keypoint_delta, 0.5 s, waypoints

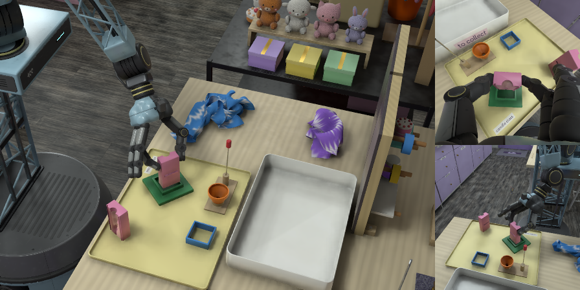R -112 1126 1140, 35 73 -59, -85 0 -52, 48, tips 0 -37 176, 30 99 175, 0 34 178, -30 99 175. Base. Camera 2029, 1 69 73, 100 -2 0

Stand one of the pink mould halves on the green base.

R500514496490501496514502509t500515497i500500500m500477494r500500500 B500500500
